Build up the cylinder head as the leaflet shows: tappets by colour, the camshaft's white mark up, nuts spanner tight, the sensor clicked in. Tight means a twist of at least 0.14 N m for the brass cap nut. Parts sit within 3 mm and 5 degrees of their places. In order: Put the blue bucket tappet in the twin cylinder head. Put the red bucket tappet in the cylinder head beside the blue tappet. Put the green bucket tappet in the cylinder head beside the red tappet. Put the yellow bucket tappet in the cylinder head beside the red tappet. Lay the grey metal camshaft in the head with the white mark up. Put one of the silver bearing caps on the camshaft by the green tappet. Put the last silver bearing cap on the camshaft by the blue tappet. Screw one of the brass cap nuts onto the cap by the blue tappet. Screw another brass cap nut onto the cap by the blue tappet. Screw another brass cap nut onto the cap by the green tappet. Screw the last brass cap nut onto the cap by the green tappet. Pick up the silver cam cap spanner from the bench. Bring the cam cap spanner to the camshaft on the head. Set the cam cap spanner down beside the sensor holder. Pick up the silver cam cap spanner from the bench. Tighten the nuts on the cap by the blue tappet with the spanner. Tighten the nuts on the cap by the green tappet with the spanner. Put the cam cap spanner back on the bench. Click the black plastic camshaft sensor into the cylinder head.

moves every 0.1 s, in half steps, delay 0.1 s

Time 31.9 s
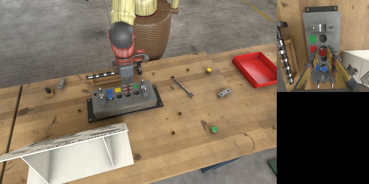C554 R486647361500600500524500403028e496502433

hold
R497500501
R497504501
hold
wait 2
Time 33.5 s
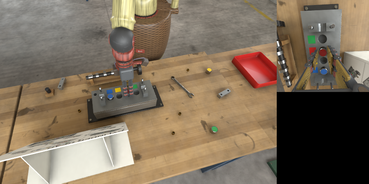C554 R486651361500600500524500403028e496504431

R498504504
hold
R499498502
hold
hold
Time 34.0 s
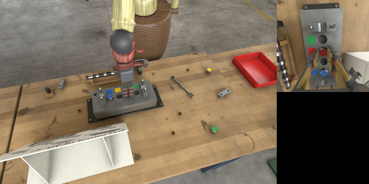C554 R486653361500600500524500403028e496505430

hold
R498496504500498500510
hold
hold
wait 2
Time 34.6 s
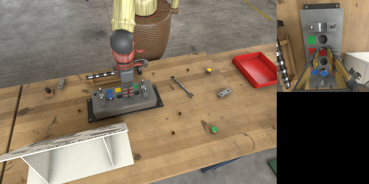C554 R486653361500600500525500403031e496505430

R499498502
hold
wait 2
R499482502498500499506
R499462502
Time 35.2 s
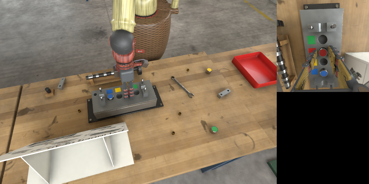C554 R486653361500600500525500403038e496505430

R510426498
R525402493
R557398478
R587416467
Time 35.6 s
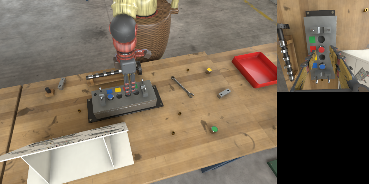C554 R489638360500600499525499403044e498499436

R612442456
R622466451
R625484450
R626494453
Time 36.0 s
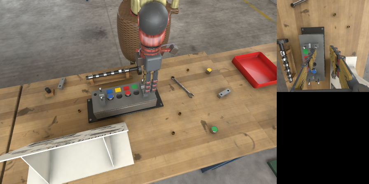C554 R512628351500600500525500403044e508496437

R626504453
R626512453
R623520454
R622524451
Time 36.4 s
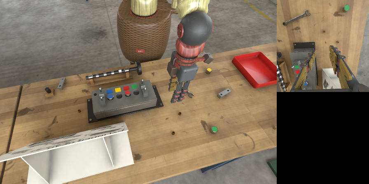C554 R537630341499600500525500403044e519503429

R620530452
R620538452
R616546455
R614556456
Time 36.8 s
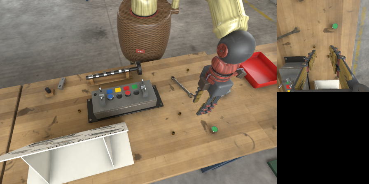C554 R562637331499600500525501403044e532514420

R601566460
R587576467
R559572479
R531560489
